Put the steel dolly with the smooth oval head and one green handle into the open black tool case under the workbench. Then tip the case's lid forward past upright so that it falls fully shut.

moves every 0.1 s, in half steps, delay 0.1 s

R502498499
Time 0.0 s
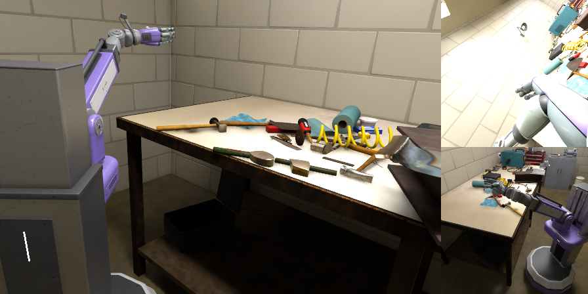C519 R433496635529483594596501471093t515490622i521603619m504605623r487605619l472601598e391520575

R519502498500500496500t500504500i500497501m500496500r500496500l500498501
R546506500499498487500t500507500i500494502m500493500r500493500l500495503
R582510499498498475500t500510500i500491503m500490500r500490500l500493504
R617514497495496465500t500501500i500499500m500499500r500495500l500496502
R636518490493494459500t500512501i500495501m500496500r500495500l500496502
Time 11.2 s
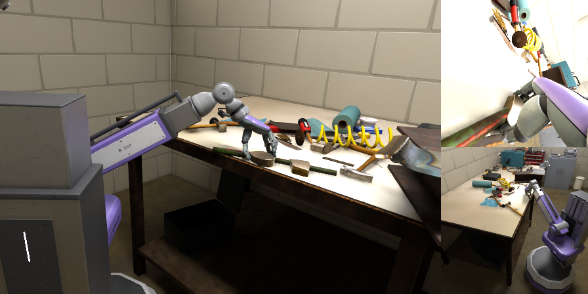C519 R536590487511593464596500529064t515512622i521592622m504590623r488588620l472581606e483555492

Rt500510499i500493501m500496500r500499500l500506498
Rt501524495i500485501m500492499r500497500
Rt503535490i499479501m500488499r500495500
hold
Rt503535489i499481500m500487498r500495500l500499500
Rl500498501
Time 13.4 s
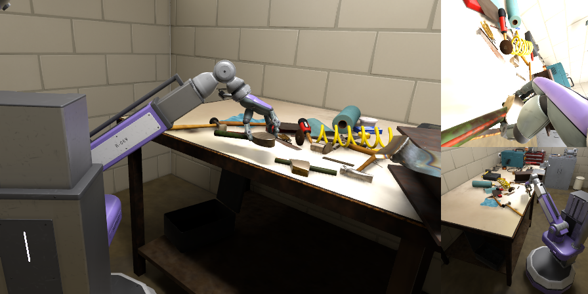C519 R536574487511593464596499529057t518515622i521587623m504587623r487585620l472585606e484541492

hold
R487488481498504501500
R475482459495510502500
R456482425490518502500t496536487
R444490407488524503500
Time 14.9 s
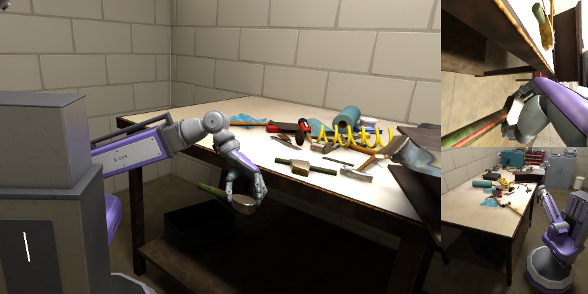C519 R522611442486584447599515497057t515515622i522587623m504588623r488586620l472585606e478570471

R528624499509492505500
R527622508508488503500
R525622517510486502500
R523618527513484501500
R522616540514482498500
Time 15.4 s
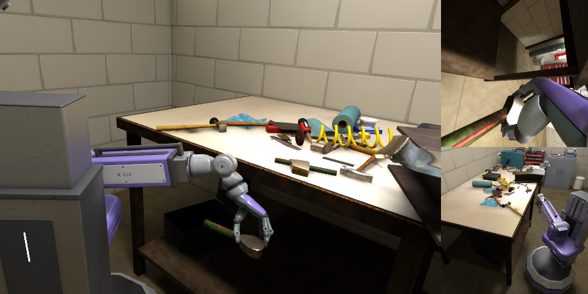C519 R529643442488587452598518507057t515515622i522587623m505588623r488586620l472585606e484594467

R521610552514480496500
R521604567515480495500
R519596579515480495500
R515584594513478494500
R511574604510478493500
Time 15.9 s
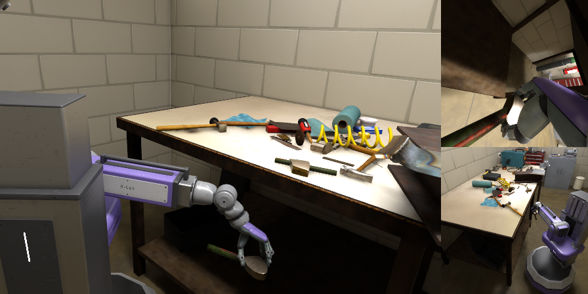C519 R535672458498592461596512525057t515515622i522587623m505588623r488586620l472585606e485617469

R504564614508480494500
R500556618507480497500
R493548623505480498500
R488544627504480498500
R482536628502480499500
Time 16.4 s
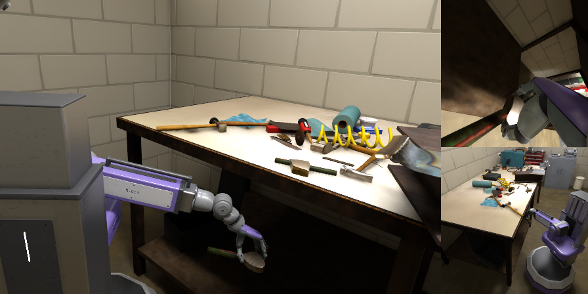C519 R536688487509594467590507542057t515515622i522587623m505588623r488586620l472585606e484631486

R479530625502480499500t500535488i498482500r501495500
R475526627502480499500
R471522628500480500500
R468520630501480502500
R468516630501480502500
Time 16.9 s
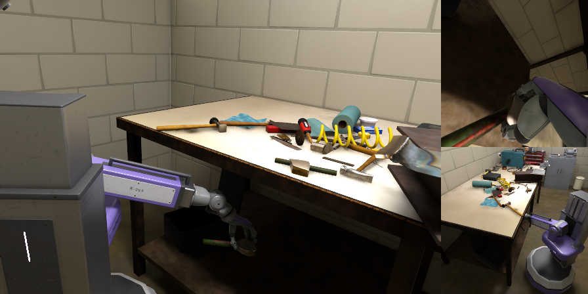C519 R531697519515594468582506557057t515515622i522587623m505588623r488586620l472585606e480639507

R467510628501480502500
R462508628501482502500
R461506629503482501500
R460506627503480501500
R459504625503480501500
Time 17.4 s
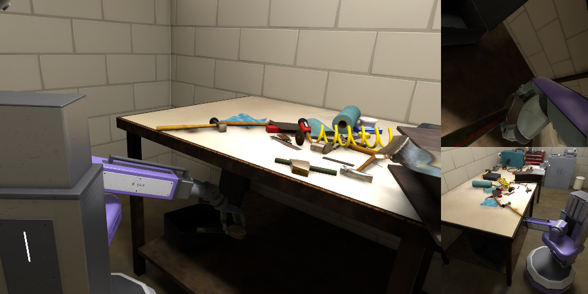C519 R523701551520594472571506570057t515515622i522587623m505588623r488586620l472585606e475643530

R457504626501482502500
R456504624500482500500
R454506628502482499500t501535488i498483500
R454508623503482501500
R453510621503482501500
